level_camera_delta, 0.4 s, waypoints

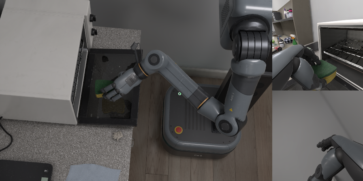R -39 927 1001, -64 14 -76, -73 -43 54, 96, tips 17 -13 122, 29 106 124, 6 107 125, -18 107 121. L -55 1302 643, -59 80 14, 49 22 84, 42, tips 17 -17 124, 26 -74 125, 6 -78 125, -15 -72 121. Camera 2312, 4 90 43, 100 -4 0

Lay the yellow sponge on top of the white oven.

R500500500 L495468555500501500487t500495499i500500500m500504499r500502499
